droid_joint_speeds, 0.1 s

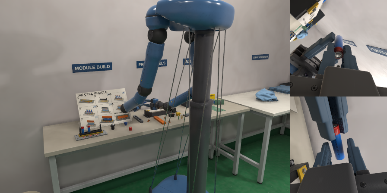R joints -27 -18 77 -140 -39 60, 456 -121 141, 100 7 0, 0 -6 100, 32. L joints -12 14 45 95 -75 9, 462 -82 141, 7 -100 -6, 66 0 75, 17. Torso joints 831. Base. Camera -651 1222 645, 62 -75 -25, -77 -63 -1

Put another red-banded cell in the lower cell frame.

[-0.06, -0.04, 0.03, 0.06, -0.04, -0.04, 0.66, 0.00, 0.01, -0.01, 0.00, 0.00, 0.00, 0.86, 0.000, 0.000, 0.000, 0.00]
